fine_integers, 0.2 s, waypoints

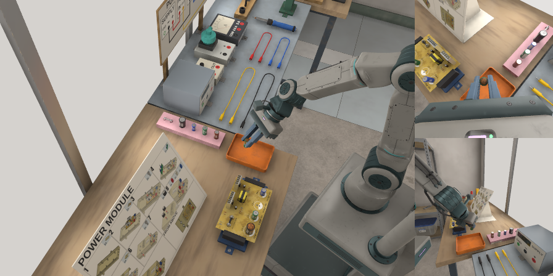R 451 177 107, 24 54 -80, 91 -41 -1, 17. Camera 115 844 1140, 35 -46 -82, -76 -65 5
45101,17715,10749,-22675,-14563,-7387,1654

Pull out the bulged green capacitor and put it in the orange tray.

47269,15744,8090,-23798,-13363,-7682,0
